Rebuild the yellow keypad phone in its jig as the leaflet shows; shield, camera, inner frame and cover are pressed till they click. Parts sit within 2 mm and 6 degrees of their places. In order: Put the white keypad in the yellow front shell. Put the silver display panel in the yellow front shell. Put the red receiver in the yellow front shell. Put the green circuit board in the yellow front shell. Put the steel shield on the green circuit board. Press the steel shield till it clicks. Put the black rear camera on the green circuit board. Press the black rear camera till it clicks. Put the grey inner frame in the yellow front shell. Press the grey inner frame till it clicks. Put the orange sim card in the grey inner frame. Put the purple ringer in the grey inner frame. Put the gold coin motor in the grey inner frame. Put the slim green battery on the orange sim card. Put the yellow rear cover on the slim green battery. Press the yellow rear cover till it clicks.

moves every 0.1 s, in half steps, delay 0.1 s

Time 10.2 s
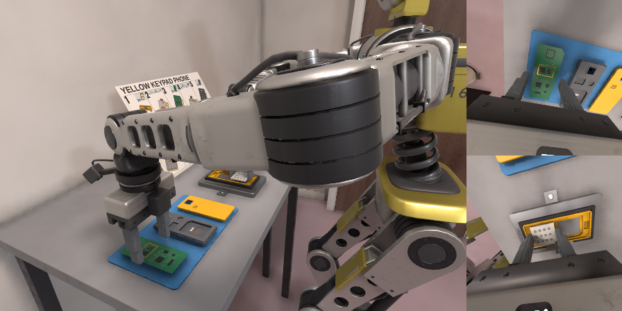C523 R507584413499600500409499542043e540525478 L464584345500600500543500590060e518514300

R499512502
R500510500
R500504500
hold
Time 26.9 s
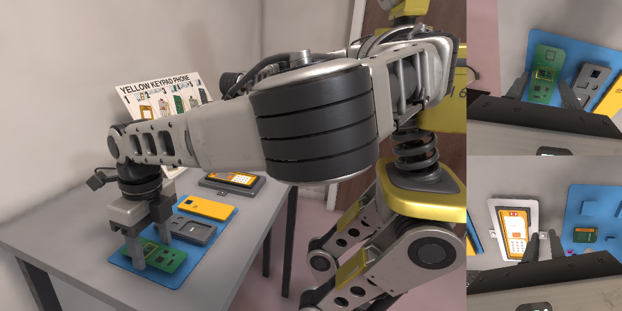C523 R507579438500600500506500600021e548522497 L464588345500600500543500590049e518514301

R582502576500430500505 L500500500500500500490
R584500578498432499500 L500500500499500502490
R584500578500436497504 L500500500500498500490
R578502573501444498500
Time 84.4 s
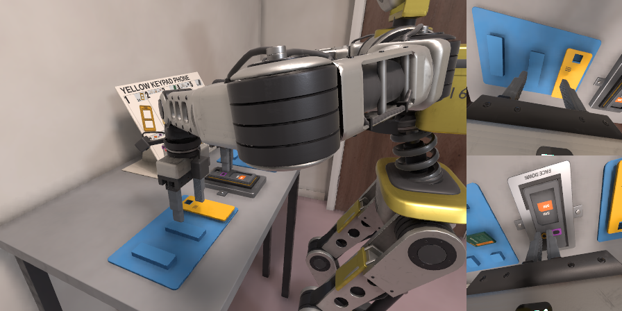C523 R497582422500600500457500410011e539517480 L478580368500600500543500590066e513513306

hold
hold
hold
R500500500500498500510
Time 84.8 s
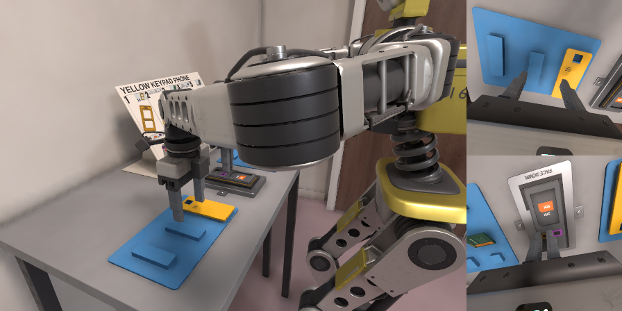C523 R497583422500600500457500410011e539518480 L478580368500600500543500590066e513513306

R500500500500498500507
hold
hold
hold
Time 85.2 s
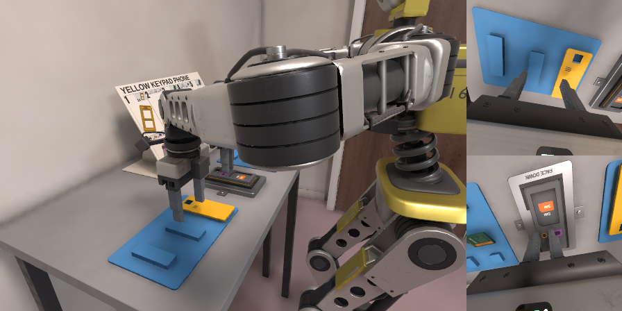C523 R497583422500600500458500409018e539518480 L478580368500600500543500590066e513513306

hold
R500496500
R500494500
R500494500
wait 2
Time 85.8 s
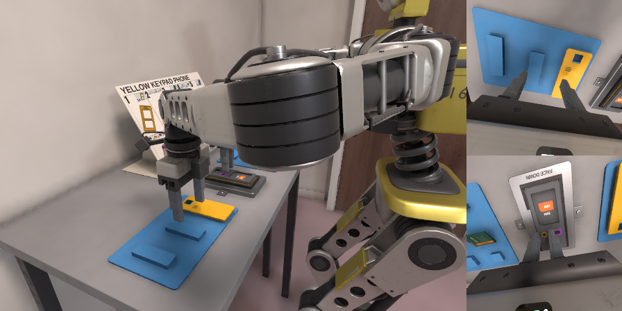C523 R497582422500600500458500409018e539517480 L478580368500600500543500590066e513513306

R500500500500500500482
hold
hold
hold
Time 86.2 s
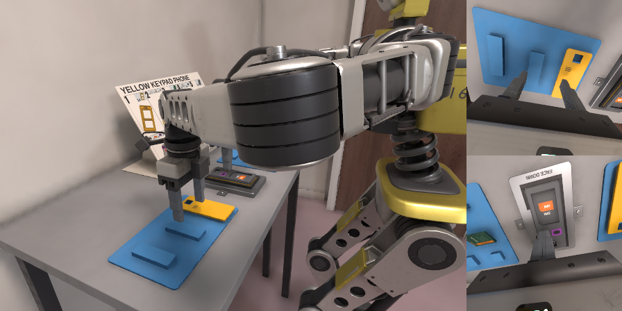C523 R497582422500600500458500409000e539517480 L478580368500600500543500590066e513513306

R501500498
R512500489
R523500478
R534498468
R538498466
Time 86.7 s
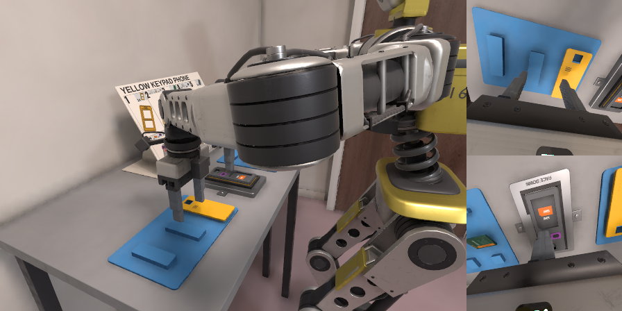C523 R500582420500600500458500409000e539517479 L478580368500600500543500590066e513513306

R532498469
R523500478
R513508487
R505516497
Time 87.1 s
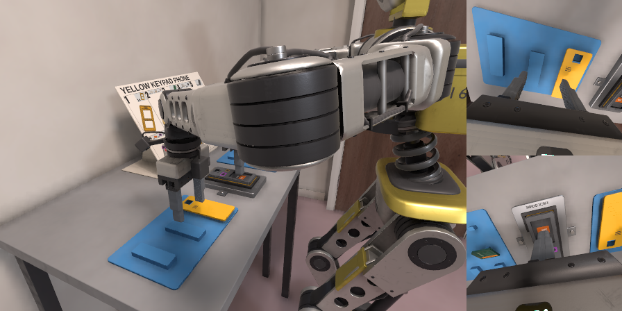C523 R506582413500600500458500409000e538517477 L478580368500600500543500590066e513513306

R502518501
R500512500
R498506499
hold
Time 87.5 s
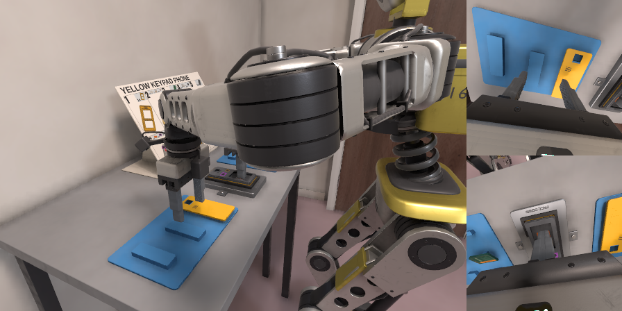C523 R507585413500600500458500409000e538519477 L478580368500600500543500590066e513513306

R502504501
hold
R503504503
R505504504
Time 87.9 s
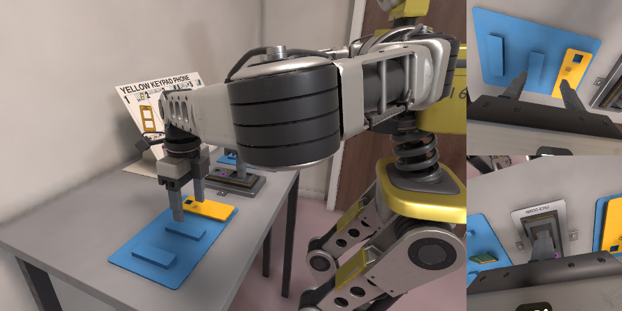C523 R507585413500600500458500409000e538519477 L478580368500600500543500590066e513513306

hold
R503502503
R503494503
R502486501501500498527
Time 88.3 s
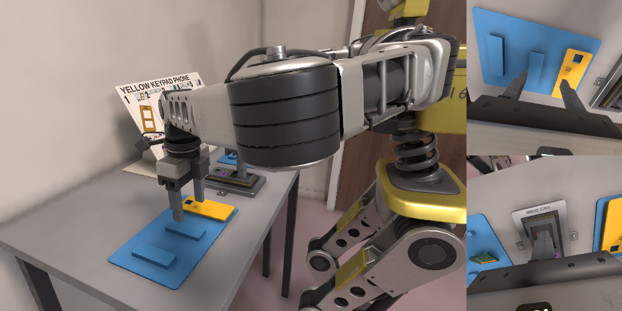C523 R508584413500600500458500409000e539519478 L478580368500600500543500590066e513513306

R497482500
R497484500
hold
hold
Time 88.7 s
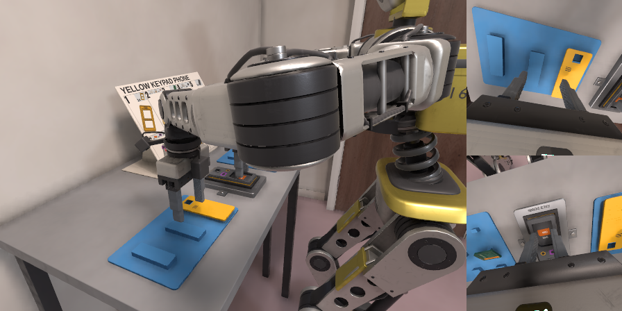C523 R507581413500600500458500409027e538517478 L478580368500600500543500590066e513513306

R500500500
hold
R500498503500504500500
R500492516500520503500
R502486530502538504500
R501488540505556507500
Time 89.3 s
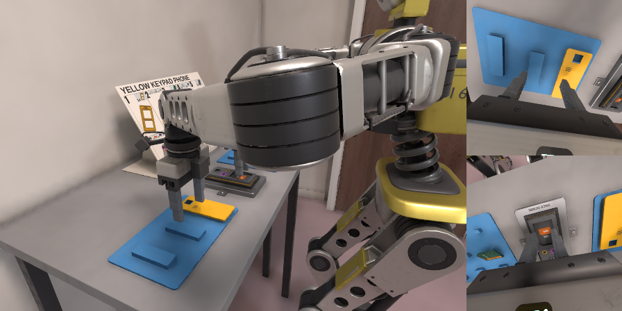C523 R507580416499600501449500414027e539516481 L478580368500600500543500590066e513513306

R502494542505570507505e509486528
R505498542506578505500
R506498541509578505500
R504500539510578503500
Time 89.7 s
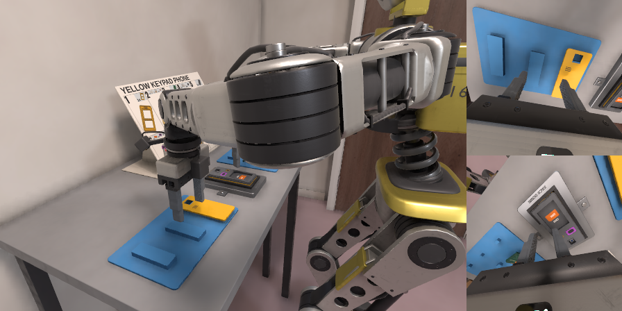C523 R508579424497600506413500450032e541514486 L478580368500600500543500590066e513512306

R504500537509578502506
R507500536509580502500
R508500535510580500500
R506500533510578498500
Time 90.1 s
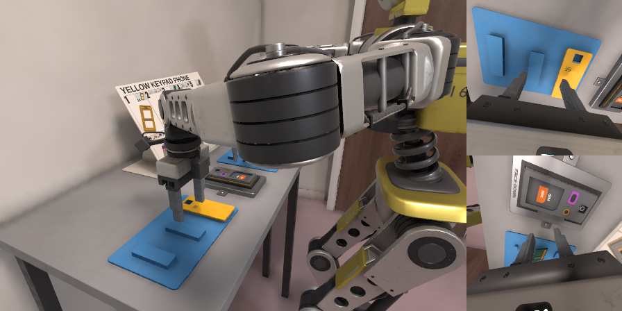C523 R509579431500599513400500499038e542513488 L478580368500600500543500590066e513512306

R506500533510578498508
R508500532508578496500
R509500530508578496500
R509500530508578493500
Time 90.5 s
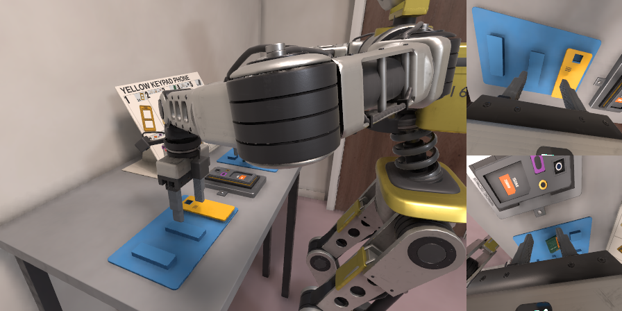C523 R511579438511598517416500554046e543514490 L478580368500600500543500590066e513512306

R509500530506578492506
R508498532505578491500
R506500531503578493500
R506502531503578493500
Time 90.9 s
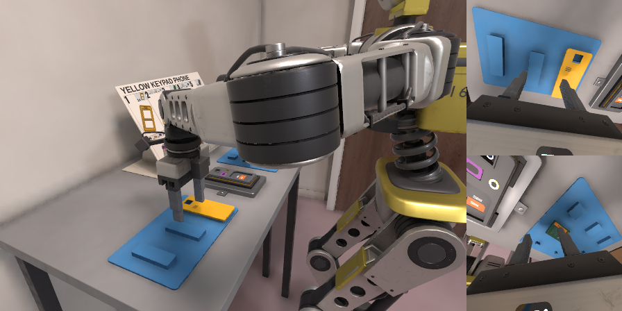C523 R513578446526596509465500594052e546516496 L478580368500600500543500590066e513512306

R508504532502578491508
R506506533500578490500
R505510535498574490506
R504520527498554493500
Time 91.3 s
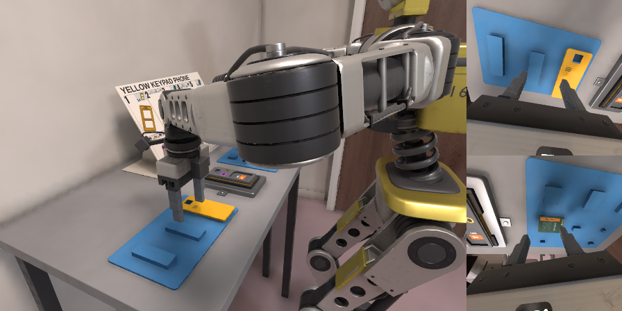C523 R514580453533594493522500597066e552519504 L478580368500600500543500590066e513512306

R502528514500532497500
R502520504501514498500
hold
R500500500
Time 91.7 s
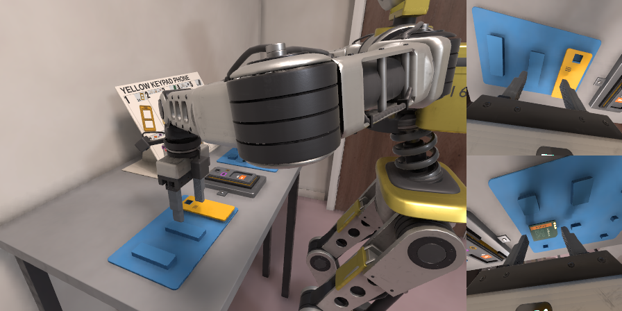C523 R515584456533593485543499590066e554521506 L478580368500600500543500590066e513512306

hold
R500502500
R501510498498500499500
R505518497497498497500
R507518495
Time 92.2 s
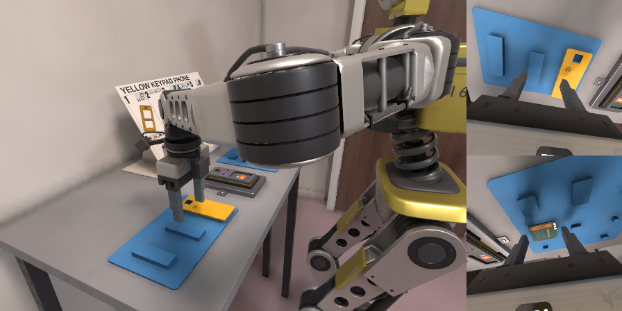C523 R515585455534593484543500590066e554522505 L478580368500600500543500590066e513512306

R505514497
hold
hold
R500500500500500500460
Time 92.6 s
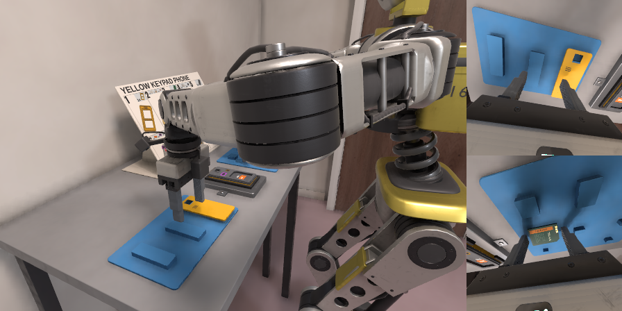C523 R516588455534593484542500591066e555523505 L478580368500600500543500590066e513512306

R500500500500500500460
R500500500500500500490
R500500500500500500490
R500500500500500500490
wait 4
R500476497
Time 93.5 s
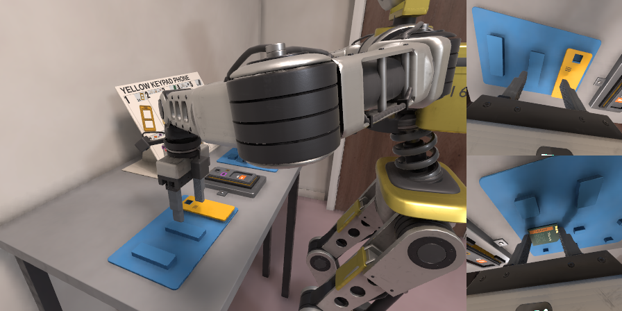C523 R516588455534593484542500591055e555523505 L478580368500600500543500590066e513512306

R498454493502498501500
R493450474503478505500
R492462453502456510500
R488478444503444513500
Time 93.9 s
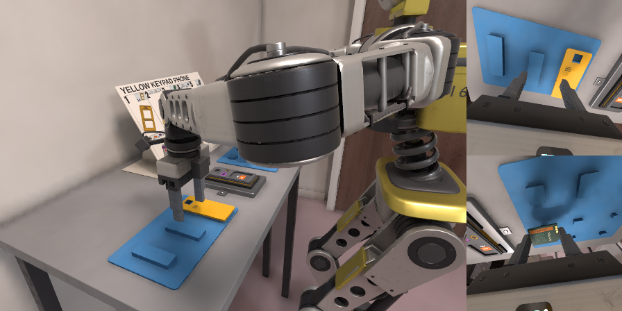C523 R515579449532594491527500596055e551519502 L478580368500600500543500590066e513512306

R489490450502440514500
R489498453500440516500e471486456
R488500454497440516500e478484464
R486500453496440515500
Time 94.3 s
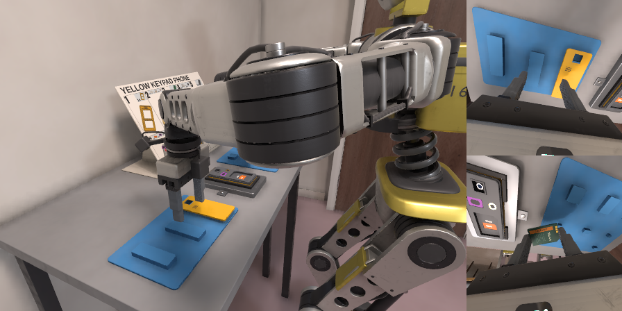C523 R512577439523597504483500598055e545516493 L478580368500600500543500590066e513512306

R488502454496440515500
R488500454493440515500
R488500452492438514500
R489502447490438512500
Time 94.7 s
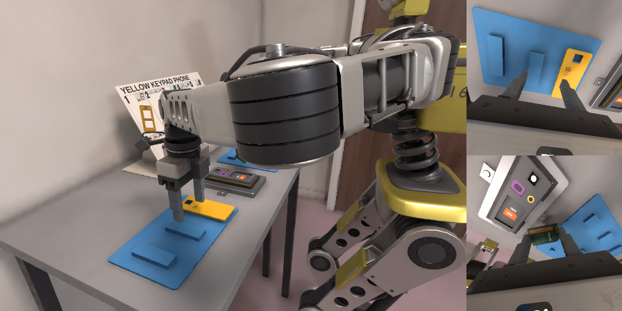C523 R509577429510599507441500581055e541515486 L478580368500600500543500590066e513513306

R488504444491440511500
R488506442490442510500
R488510442488446508500
R492518455491464505500
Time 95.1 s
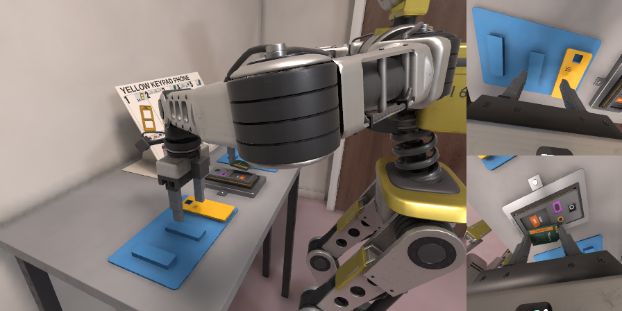C523 R507579417501600502413500549055e539516480 L478580368500600500543500590066e513513306

R495522478496484502500
R498516493
hold
hold
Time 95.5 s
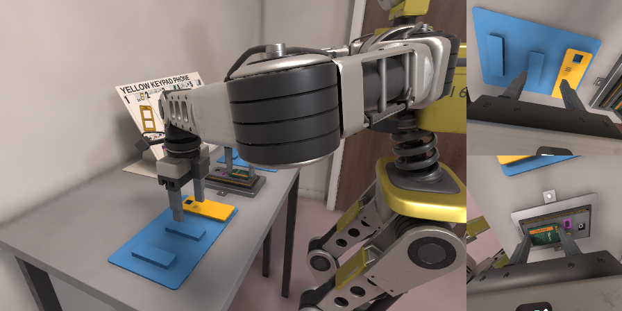C523 R506582414500600500409500542055e539518478 L478580368500600500543500590066e513513306

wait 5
R502504501
R502508501
hold
hold
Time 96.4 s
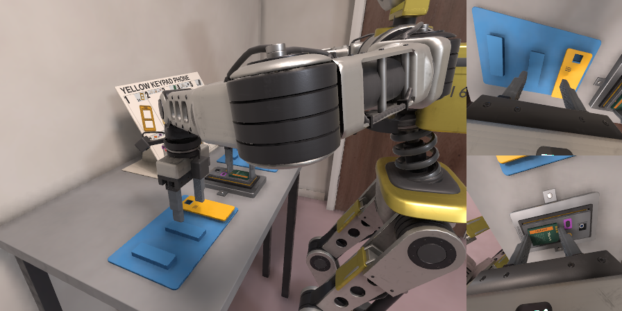C523 R506583414500600500410500543055e539518478 L478580368500600500543500590066e513513306

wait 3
R500500497
hold
R500500500
hold
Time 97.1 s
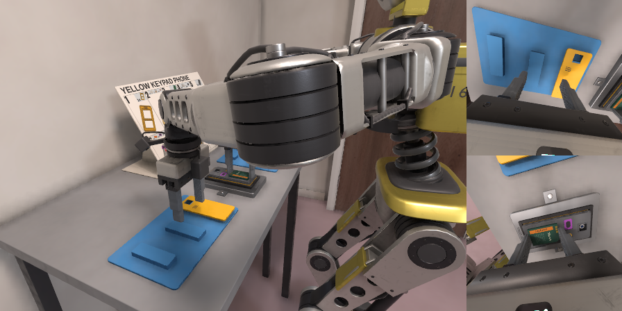C523 R506583414500600500410500543055e539518478 L478580368500600500543500590066e513513306

R500500500500500500510
R500500500500500500506
hold
hold
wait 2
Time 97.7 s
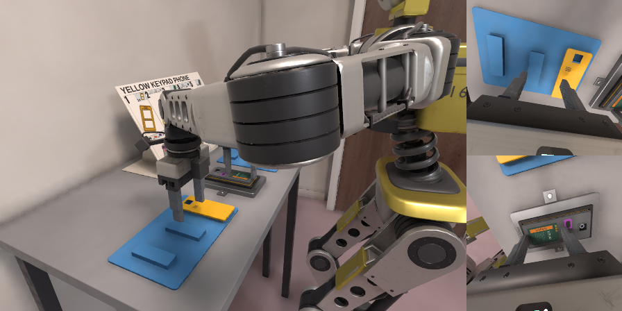C523 R506583414500600500410500543065e539518478 L478580368500600500543500590066e513513306

hold
hold
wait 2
R504484508
R511468519 L500500503
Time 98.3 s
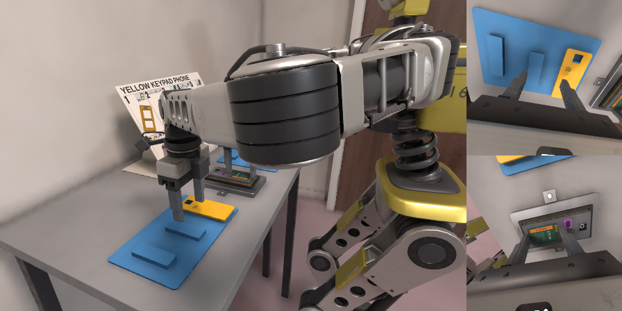C523 R507583414500600500409500543061e539518478 L478580368500600500543500590066e513513306

R522464546 L509504518
R535470572 L516510534
R542476588 L524516550
R544478592 L526518557e474504536
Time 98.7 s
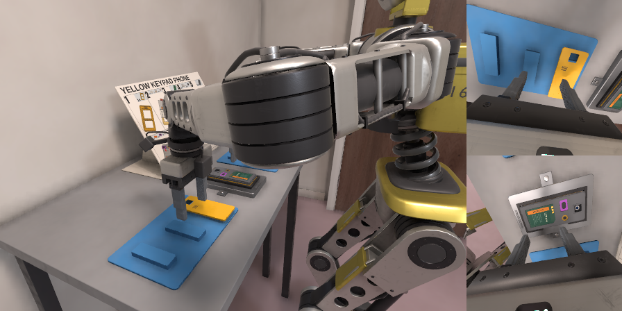C523 R512576425499600500410499543061e544514493 L480581373500600500543500590066e510514310

R544482592 L522516546
R544482592 L513510531
R544480589 L509506515
R544480589
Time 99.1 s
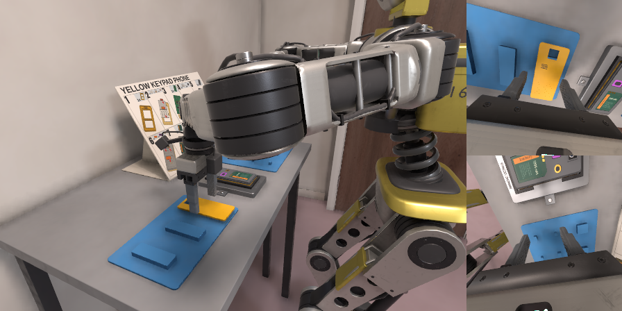C523 R520572442499600500410499543061e554512507 L484584381500600500543500590066e507514314

R542484585 L500500500
R537486578
R528488558
R518492538
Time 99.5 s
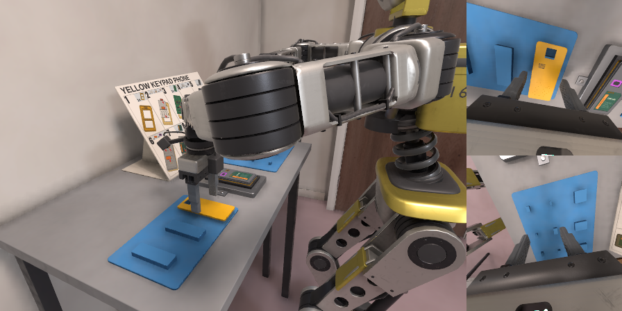C523 R530568462499600500410500543061e573509522 L485584382500600500543500590066e507514315

R509496518
hold
R500500500
hold
L500502500
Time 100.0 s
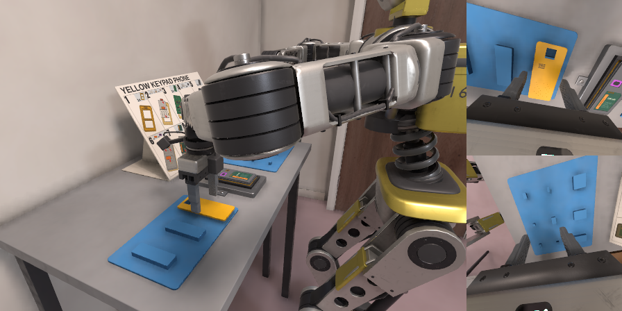C523 R532567465500600500409500543061e575509523 L485584382500600500543500590066e507514315

L502508501500498500500
L502516501
L499518502
L500514500
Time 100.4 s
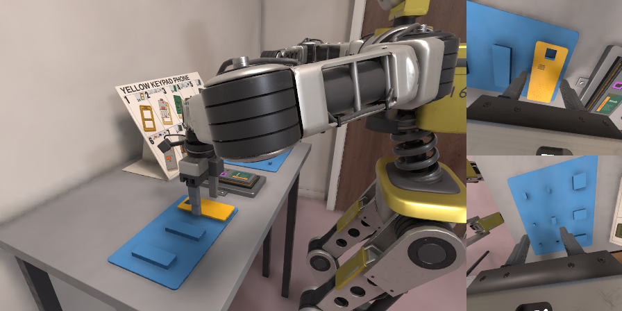C523 R532567465500600500410500543061e575509523 L485587382500600500543500591066e507515315

L500508500
hold
L500500500
L500500500500500500460
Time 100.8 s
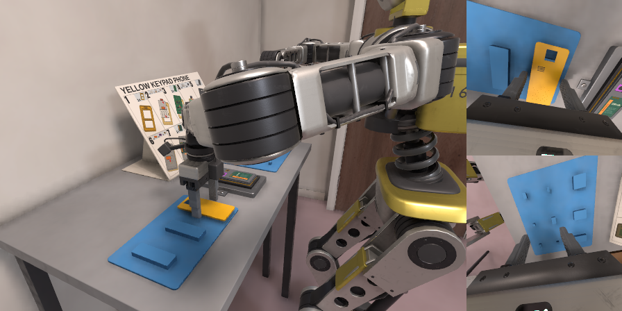C523 R532567465500600500410500543061e575509523 L485588382500600500543500590066e507516315

L500500500500500500460
L500500500500500500460
L500500500500500500490
L500500500500500500490
L500500500500500500490
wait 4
L500480500
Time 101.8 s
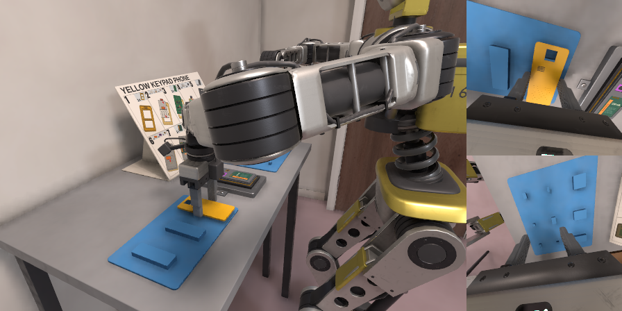C523 R532567465500600500410500543061e575509523 L485588382500600500543500590055e507516315

L503460505
L513452531
L526456560
L536472583
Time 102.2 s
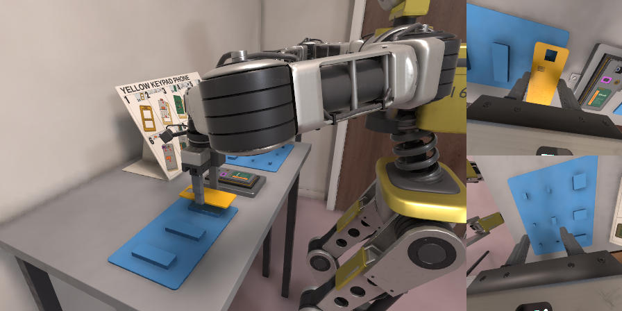C523 R532567465500600500410500543061e575509523 L488579388500600500543500590055e504513319

L540488591e465494579
L541500592
L540502591
L534508579
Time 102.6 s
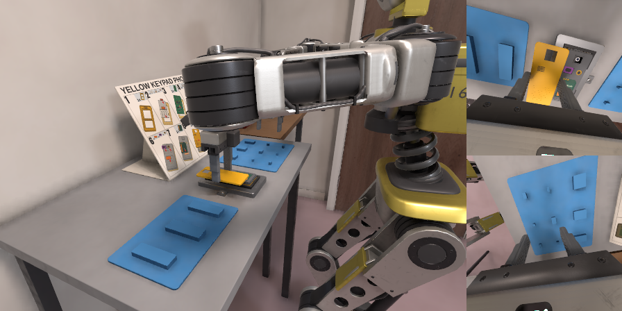C523 R532567465500600500410500543061e575509523 L496578408500600500543500590055e498513336

L528514561500500500500
L517520537
L506522515
L502514501
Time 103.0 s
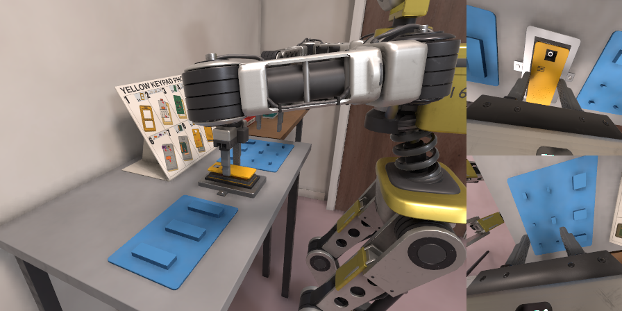C523 R532567465500600500410500543061e575509523 L500581417500600500543500591055e496515345

hold
L500500500
hold
hold
L500504500
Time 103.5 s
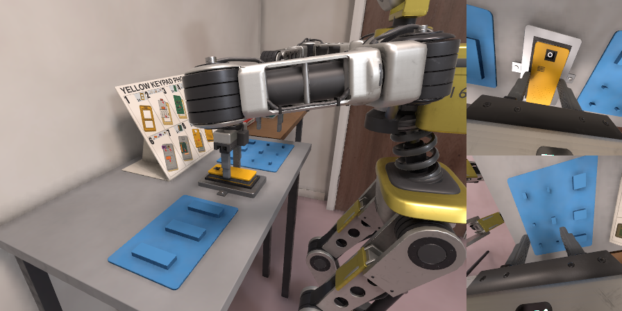C523 R532567465500600500410500543061e575509523 L500582416500600500542500591055e496516345

L500508500
L500508500
hold
hold
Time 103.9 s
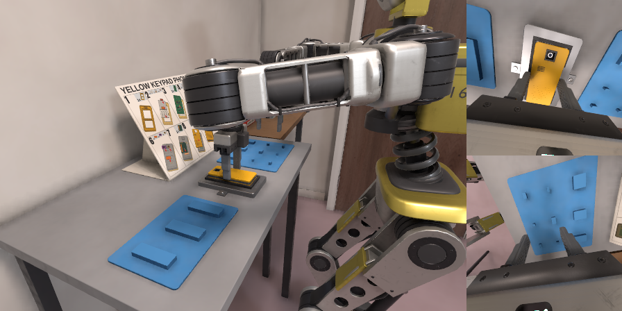C523 R532567465500600500410500543061e575509523 L500583416500600500543500590055e497517345

hold
L500500500500500500510
L500500500500500500506
hold
hold
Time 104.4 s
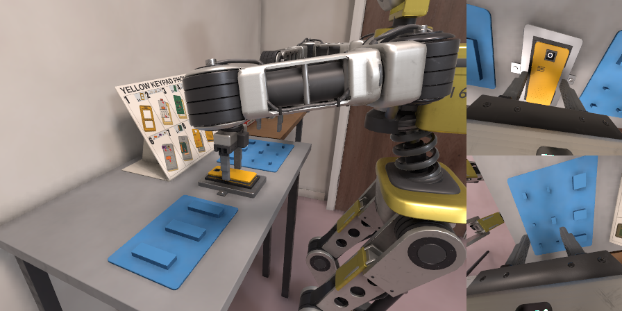C523 R532567465500600500410500543061e575509523 L500583416500600500543500590061e496517345

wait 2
L500490500
L500484500
L500486500
hold
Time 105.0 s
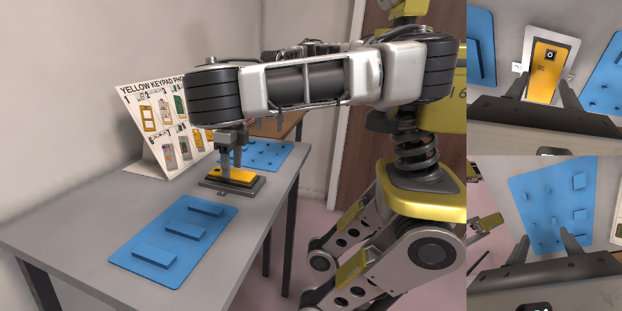C523 R532567465500600500410500543061e575509523 L500582416500600500543500590061e496516345

hold
L500500500500500500460
L500500500500500500460
L500500500500500500460
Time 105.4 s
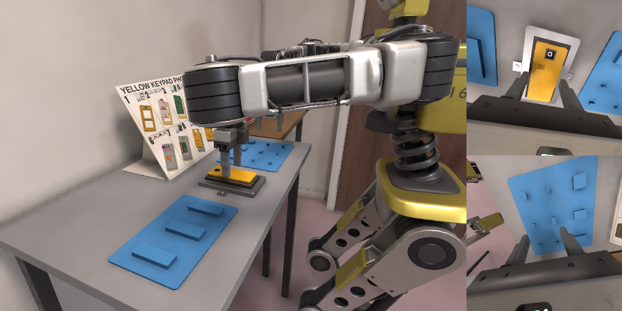C523 R532567465500600500410500543061e575509523 L500581416500600500543500590038e496516345

L500500500500500500477
hold
hold
L500502500
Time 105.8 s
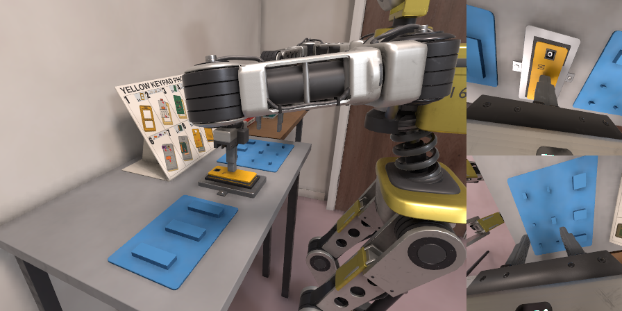C523 R532567465500600500410500543061e575509523 L500581416500600500543500591000e496516345

L500510500
L500516500
L500512500
hold
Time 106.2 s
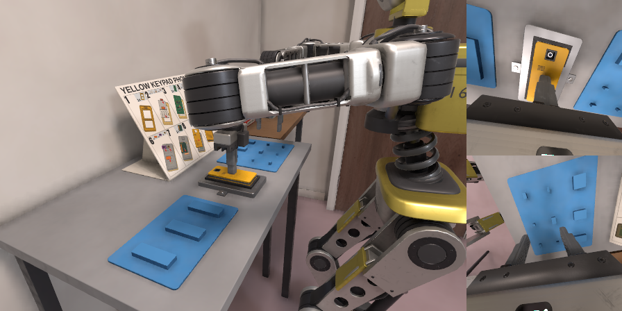C523 R532567465500600500410500543061e575509523 L500583416500600500543500591000e496517345

hold
L500510500
L500518500
L500522500
L500528500
hold
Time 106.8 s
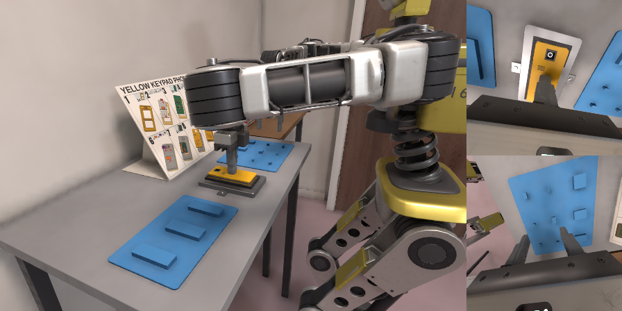C523 R532567465500600500410500543061e575509523 L500583416500600500543500590000e497517345

L500526500
hold
L500524500
L500514500
L500504500
L499502502
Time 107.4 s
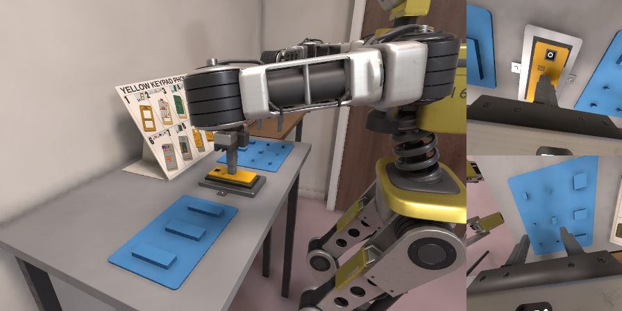C523 R532567465500600500410500543061e575509523 L500583416500600500543500590000e497517345

hold
hold
hold
L500480500
L501456496
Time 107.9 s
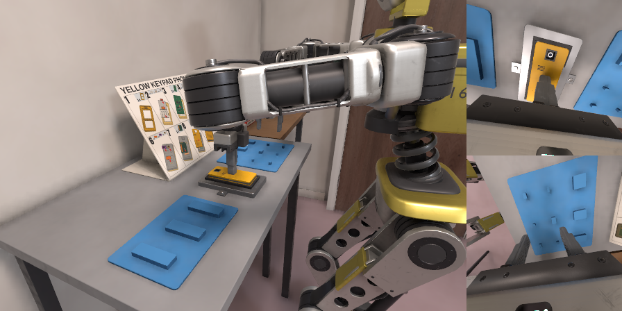C523 R532567465500600500410500543061e575509523 L500583416500600500543500590000e496517345

L503436471
L504432441500500500514
L504438418
L506452407498500499538e528470407
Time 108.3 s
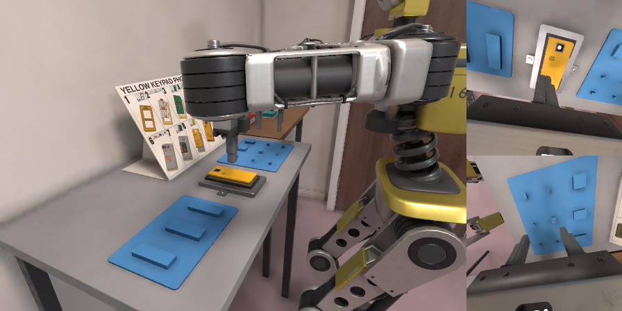C523 R532567465500600500410500543061e575509523 L501568406500600500543500591014e498510334

L507460408
L508466414498498499532
L505476433
L504484454
